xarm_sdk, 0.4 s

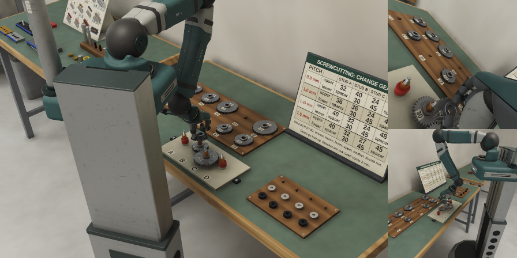R 345 -65 82, 1 2 -100, 95 -31 0, 12, tips 18 27 107, 18 65 108, 6 44 63. Base. Camera -1077 -696 1173, 75 35 -56, 36 -93 -9
arm.set_servo_cartesian([345.5, -64.6, 82.4, 179.8, -1.4, 72.2])
arm.set_gripper_position(108)
arm.move_thumb(18.0, 27.4, 106.7)
arm.move_index(18.3, 64.8, 107.8)
arm.move_middle(6.4, 44.4, 63.2)
base.move(0.0, 0.0, 0.0)

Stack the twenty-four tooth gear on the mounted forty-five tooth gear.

arm.set_servo_cartesian([306.4, -94.8, 77.2, 179.9, -1.3, 64.2])
arm.set_gripper_position(0)
arm.move_thumb(18.5, 37.9, 101.9)
arm.move_index(20.1, 52.8, 101.7)
